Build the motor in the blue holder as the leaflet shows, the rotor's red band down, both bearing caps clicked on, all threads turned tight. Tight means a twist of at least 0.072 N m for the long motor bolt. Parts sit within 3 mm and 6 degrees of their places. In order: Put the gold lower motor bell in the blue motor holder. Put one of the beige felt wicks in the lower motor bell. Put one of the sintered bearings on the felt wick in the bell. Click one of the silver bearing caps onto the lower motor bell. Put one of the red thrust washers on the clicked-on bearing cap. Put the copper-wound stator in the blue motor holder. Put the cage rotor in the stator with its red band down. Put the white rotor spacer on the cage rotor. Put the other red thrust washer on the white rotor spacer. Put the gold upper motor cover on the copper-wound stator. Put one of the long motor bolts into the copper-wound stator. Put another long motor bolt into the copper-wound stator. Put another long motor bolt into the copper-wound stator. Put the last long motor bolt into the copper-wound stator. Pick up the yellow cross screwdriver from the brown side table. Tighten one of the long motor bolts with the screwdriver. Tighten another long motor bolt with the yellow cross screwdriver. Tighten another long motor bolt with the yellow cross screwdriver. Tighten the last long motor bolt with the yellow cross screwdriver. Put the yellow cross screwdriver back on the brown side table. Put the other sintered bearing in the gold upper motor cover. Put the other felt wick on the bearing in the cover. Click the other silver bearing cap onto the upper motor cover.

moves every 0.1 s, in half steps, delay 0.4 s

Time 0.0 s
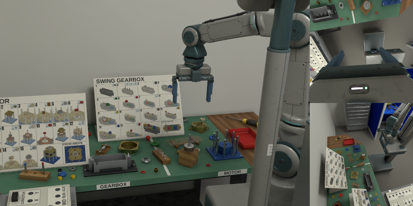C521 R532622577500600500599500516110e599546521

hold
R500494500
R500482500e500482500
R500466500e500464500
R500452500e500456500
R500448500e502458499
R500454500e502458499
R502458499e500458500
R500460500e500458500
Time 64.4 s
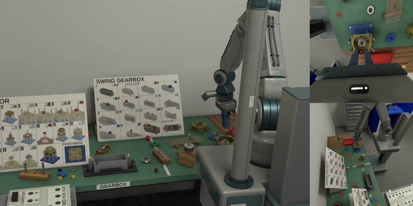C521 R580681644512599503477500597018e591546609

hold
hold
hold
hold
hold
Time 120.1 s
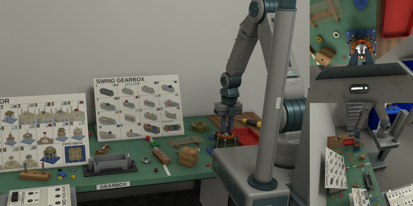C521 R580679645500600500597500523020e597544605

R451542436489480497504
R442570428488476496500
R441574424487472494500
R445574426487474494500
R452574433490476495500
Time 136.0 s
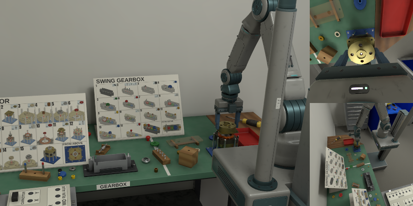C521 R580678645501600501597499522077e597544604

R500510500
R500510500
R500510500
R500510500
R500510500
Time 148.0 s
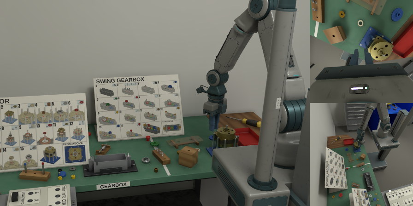C521 R561675634501600501568499573018e594541600

R382514488500524500500
R389528488500520500500
R402542490501518502500
R435558493501514502500
R467564497501510502500
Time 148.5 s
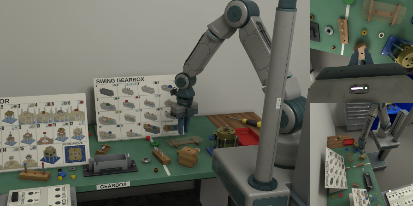C521 R528678631501600500584499555018e574549600

R490554499
R498538501
R500518500500500500500
hold
hold
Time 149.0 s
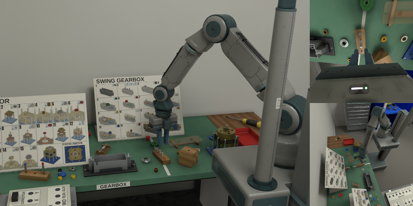C521 R510692628501600501590499543018e556562601

hold
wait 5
R500514500
R500526500
R500530500
R500524500
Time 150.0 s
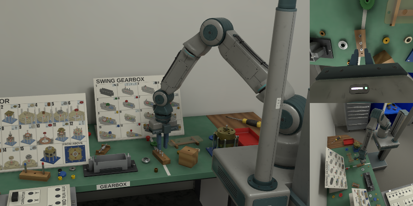C521 R509695628500600501590499543018e554565602

R502514499
hold
hold
R500500500500500500482
hold
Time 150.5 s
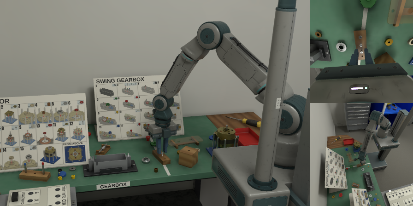C521 R509701628501600501590499543018e551569603

hold
hold
hold
hold
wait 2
R501482502
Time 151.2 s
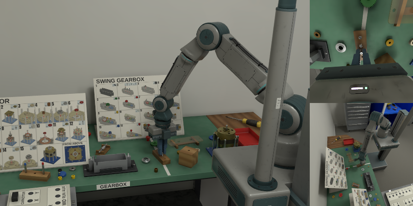C521 R509701628501600501590499543008e551569603

R504464502
R523452507500496500500
R545448517500490500500
R576448528498480501500
R600452537498472501500
R612456541500468500500
R613456543500466500500
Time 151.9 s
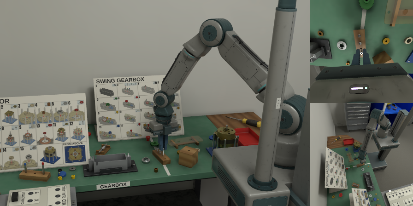C521 R512694629500600501589499545008e557562603

R613456543500464500500
R613456543500464500500
R612456541500466500500
R607460540500470500500
R585482532499478498500
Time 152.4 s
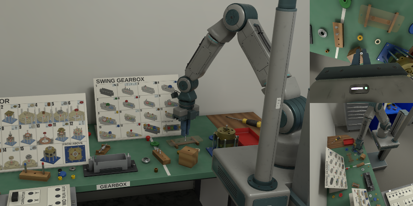C521 R537682639500600501576500565008e577552607

R561506523499486498500
R532524513
R510530505
R500522500
hold
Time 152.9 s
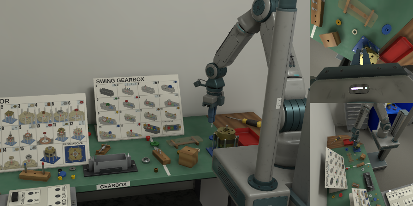C521 R565672650499600501555500584008e599545607

hold
hold
hold
hold
hold
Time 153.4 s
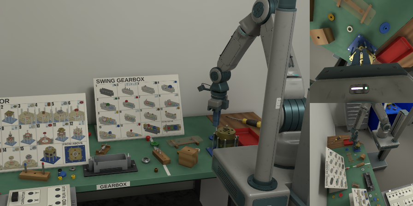C521 R569678651500600500552500585008e600547611

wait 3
R500502500
R500506500499500503500
R500510500498498504500
R500510500
R500508500
R500508500
R500510500
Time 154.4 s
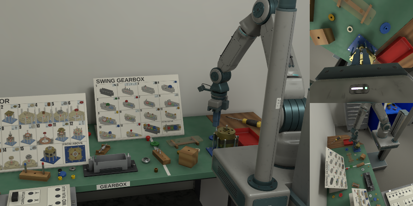C521 R569678651499600500553501585008e600548611

R500512500
R500512500
R500512500
R500510500
R500510500
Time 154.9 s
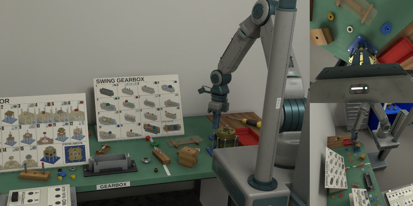C521 R569682652498600499552502585008e600550614

R502510499
hold
R500502500500500500510
R500500500500500500505
hold
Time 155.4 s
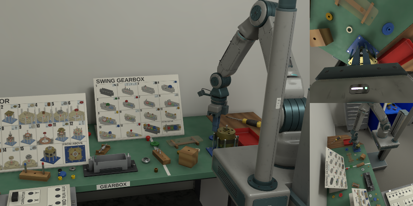C521 R569684651498600499552501585008e599551615

hold
hold
hold
R500484500
R496470500500502500500
